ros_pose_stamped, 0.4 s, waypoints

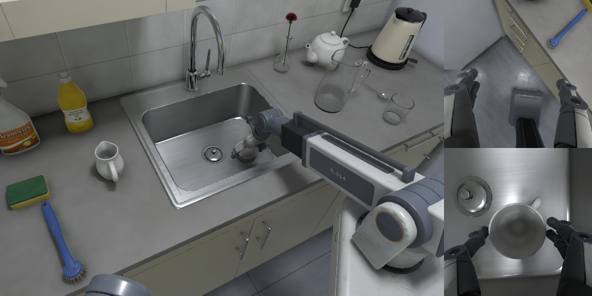R 419 -566 56, 21 -22 -95, -73 -68 0, 95, tips 0 -57 146, 12 55 147, -12 56 147. L 548 205 422, 34 2 -94, 7 -100 0, 126, tips 0 75 145, 12 -74 147, -12 -74 147. Camera 372 257 1003, 11 -64 -76, -96 -28 9
right_pose: {position: {x: 0.4187, y: -0.5660, z: 0.0557}, orientation: {x: 0.906, y: -0.394, z: 0.142, w: 0.061}}
right_gripper: {position: 0.0955}
right_thumb: {thumb_x: 0.0000, thumb_y: -0.0570, thumb_z: 0.1458}
right_index: {index_x: 0.0115, index_y: 0.0555, index_z: 0.1468}
right_middle: {middle_x: -0.0115, middle_y: 0.0556, middle_z: 0.1470}
left_pose: {position: {x: 0.5483, y: 0.2052, z: 0.4217}, orientation: {x: -0.984, y: -0.032, z: -0.175, w: 0.006}}
left_gripper: {position: 0.1261}
left_thumb: {thumb_x: 0.0000, thumb_y: 0.0751, thumb_z: 0.1454}
left_index: {index_x: 0.0115, index_y: -0.0741, index_z: 0.1465}
left_middle: {middle_x: -0.0115, middle_y: -0.0741, middle_z: 0.1465}

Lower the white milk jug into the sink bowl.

right_pose: {position: {x: 0.4158, y: -0.5565, z: 0.1057}, orientation: {x: 0.907, y: -0.393, z: 0.142, w: 0.062}}
right_gripper: {position: 0.0996}
right_thumb: {thumb_x: 0.0000, thumb_y: -0.0596, thumb_z: 0.1457}
right_index: {index_x: 0.0115, index_y: 0.0580, index_z: 0.1468}
right_middle: {middle_x: -0.0115, middle_y: 0.0583, middle_z: 0.1470}
left_pose: {position: {x: 0.5485, y: 0.2052, z: 0.4216}, orientation: {x: -0.984, y: -0.032, z: -0.175, w: 0.006}}
